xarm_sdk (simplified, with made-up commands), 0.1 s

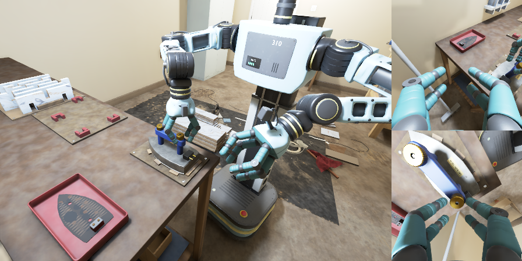R 537 -14 124, 6 10 -99, -89 46 0, 32, tips 19 -24 131, 19 24 131, -19 24 131, -19 -23 131. L 563 200 179, 72 -39 -57, -48 -88 0, 39, tips 19 28 131, 19 -28 131, -19 -28 131, -19 28 131. Base. Camera 866 359 491, -60 -57 -57, -71 70 5
right.set_servo_cartesian([536.8, -13.8, 124.4, -179.8, 6.7, -117.3])
right.set_gripper_position(240)
right.move_thumb(18.8, -24.0, 130.9)
right.move_index(18.6, 23.7, 131.3)
right.move_middle(-18.6, 23.7, 130.8)
right.move_ring(-18.6, -23.3, 130.6)
left.set_servo_cartesian([563.2, 200.5, 179.2, 180.0, -54.9, -28.8])
left.set_gripper_position(300)
left.move_thumb(18.6, 27.9, 131.3)
left.move_index(18.6, -27.7, 131.2)
left.move_middle(-18.6, -28.0, 131.3)
left.move_ring(-18.6, 28.1, 131.4)
base.move(0.0, 0.0, 0.0)

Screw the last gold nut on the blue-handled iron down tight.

right.set_servo_cartesian([526.5, -11.8, 125.0, -180.0, 6.9, -82.8])
right.set_gripper_position(239)
right.move_thumb(18.3, -23.8, 130.8)
right.move_index(18.6, 23.4, 130.9)
right.move_middle(-18.6, 23.8, 130.7)
right.move_ring(-18.6, -23.6, 130.7)
left.set_gripper_position(299)
left.move_index(18.6, -27.6, 131.3)
left.move_middle(-18.6, -27.9, 131.4)
left.move_ring(-18.6, 28.0, 131.5)
base.move(0.0, -0.1, 0.0)
